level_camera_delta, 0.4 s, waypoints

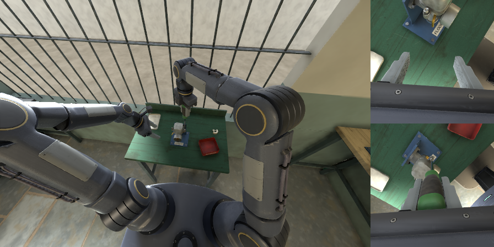R 0 454 427, 0 100 -1, 60 0 -80, 29. L -162 571 389, 47 87 17, 34 0 -94, 70. Base. Head 9 52. Camera 1535, 0 79 61, 100 0 0

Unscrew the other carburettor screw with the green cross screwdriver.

R499500499500614500490 L500500500 B500500500
